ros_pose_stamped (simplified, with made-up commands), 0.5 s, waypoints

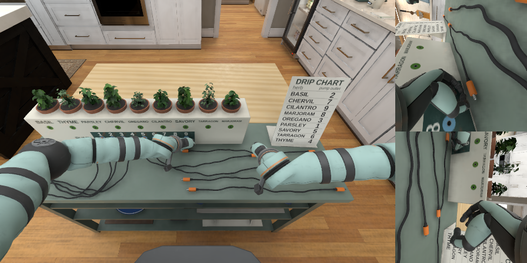R 447 -236 898, 29 -57 -77, 89 45 0, 8, tips 15 25 91, 15 54 92, 5 37 62. L 565 56 796, 53 19 -83, -34 94 0, 0, tips 15 -31 91, 16 -48 92, 6 -36 62. Base. Head 0 45. Camera 117 -1 1411, 65 0 -76, 0 -100 0
right_pose: {position: {x: 0.4469, y: -0.2362, z: 0.8981}, orientation: {x: 0.492, y: 0.801, z: -0.179, w: 0.291}}
right_gripper: {position: 0.0083}
right_thumb: {thumb_x: 0.0151, thumb_y: 0.0247, thumb_z: 0.0909}
right_index: {index_x: 0.0148, index_y: 0.0544, index_z: 0.0917}
right_middle: {middle_x: 0.0054, middle_y: 0.0367, middle_z: 0.0624}
left_pose: {position: {x: 0.5650, y: 0.0559, z: 0.7957}, orientation: {x: -0.166, y: 0.941, z: 0.051, w: 0.291}}
left_gripper: {position: 0.0000}
left_thumb: {thumb_x: 0.0145, thumb_y: -0.0311, thumb_z: 0.0907}
left_index: {index_x: 0.0156, index_y: -0.0480, index_z: 0.0921}
left_middle: {middle_x: 0.0056, middle_y: -0.0364, middle_z: 0.0620}
base: {forward: 0.0000, left: 0.0000, turn_left: 0.000}
head: {pan: 0.000, tilt: 0.778}

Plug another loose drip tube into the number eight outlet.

right_pose: {position: {x: 0.4466, y: -0.2361, z: 0.8983}, orientation: {x: 0.492, y: 0.801, z: -0.179, w: 0.291}}
right_gripper: {position: 0.0086}
right_thumb: {thumb_x: 0.0155, thumb_y: 0.0254, thumb_z: 0.0904}
right_middle: {middle_x: 0.0054, middle_y: 0.0367, middle_z: 0.0626}
left_pose: {position: {x: 0.5417, y: 0.0533, z: 0.7799}, orientation: {x: -0.220, y: 0.929, z: 0.068, w: 0.291}}
left_thumb: {thumb_x: 0.0146, thumb_y: -0.0309, thumb_z: 0.0900}
left_index: {index_x: 0.0153, index_y: -0.0484, index_z: 0.0923}
left_middle: {middle_x: 0.0055, middle_y: -0.0366, middle_z: 0.0625}
